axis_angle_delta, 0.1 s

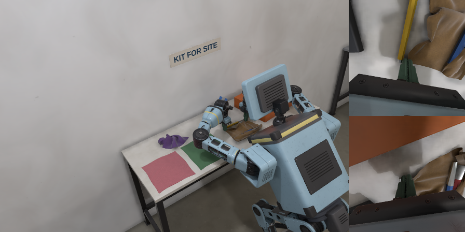R 545 -94 17, -1 10 -100, -100 1 1, 2. L 551 91 17, 0 -9 -100, -100 3 0, 1. Base. Camera -668 1016 1213, 75 -34 -56, -49 -86 -13

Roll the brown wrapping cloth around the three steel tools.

right position: 1.1 0.0 0.0; rotation: -0.17 -0.97 -0.15 0.2; gripper: 0.0
left position: 1.0 -0.1 0.0; rotation: -0.14 -0.99 -0.09 0.1; gripper: 0.0
